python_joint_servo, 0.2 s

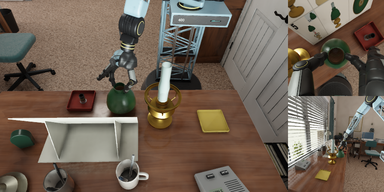R joints 34 35 2 116 -8 7 97, 643 -376 150, 33 -21 -92, -54 -84 0, 49, tips 0 -37 175, 30 107 171, 0 36 178, -30 110 169. Torso joints 508. Camera 1240 -246 754, -66 -2 -75, -4 100 1
arm.servo_j([0.598, 0.613, 0.030, 2.017, -0.136, 0.114, 1.697])
arm.gripper.move(0.049)
arm.move_thumb(0.000, -0.037, 0.175)
arm.move_index(0.030, 0.107, 0.171)
arm.move_middle(0.000, 0.036, 0.178)
arm.move_ring(-0.030, 0.110, 0.169)
torso.move(0.508)

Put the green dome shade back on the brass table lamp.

arm.servo_j([0.654, 0.537, 0.099, 2.006, -0.204, 0.205, 1.737])
arm.gripper.move(0.035)
arm.move_thumb(0.000, -0.013, 0.168)
arm.move_index(0.030, 0.108, 0.170)
arm.move_middle(0.000, -0.001, 0.165)
arm.move_ring(-0.030, 0.103, 0.173)
